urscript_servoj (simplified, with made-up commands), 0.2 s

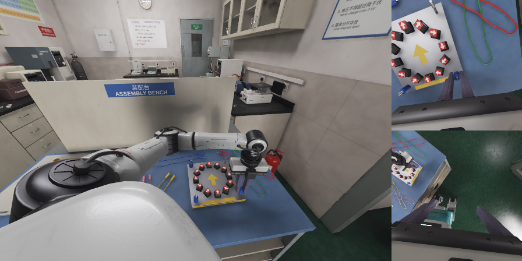R joints 150 32 -101 85 -39 115 -120, 335 -164 525, 0 0 -100, 0 -100 0, 128. L joints 59 42 -63 94 -112 97 98, 485 236 59, 0 1 -100, 79 -62 0, 18. Torso joints 404. Base. Head 54 32. Camera 123 72 575, 50 68 -53, 81 -59 0
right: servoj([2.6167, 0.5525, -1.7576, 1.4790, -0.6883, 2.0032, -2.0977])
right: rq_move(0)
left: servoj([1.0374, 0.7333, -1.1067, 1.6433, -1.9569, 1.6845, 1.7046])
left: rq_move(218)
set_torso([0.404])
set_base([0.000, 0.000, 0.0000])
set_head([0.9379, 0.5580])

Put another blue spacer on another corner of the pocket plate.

left: servoj([1.0142, 0.7295, -1.1180, 1.6294, -1.9777, 1.6527, 1.6966])
left: rq_move(255)
set_base([0.000, 0.000, -0.0001])
